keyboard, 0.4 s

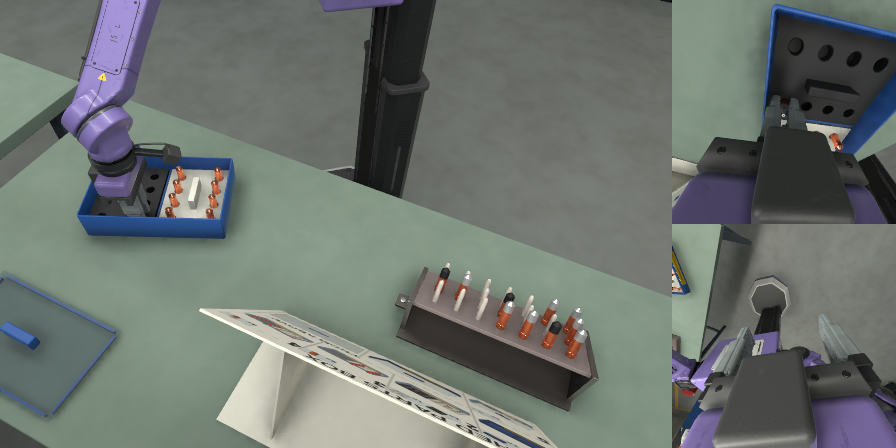R -327 146 1238, 0 100 0, -26 0 97, 94. L -330 694 558, 0 100 0, 1 0 100, 13. Base. Camera 1587, 3 79 61, 100 -4 0

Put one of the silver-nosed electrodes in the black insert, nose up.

L> z11
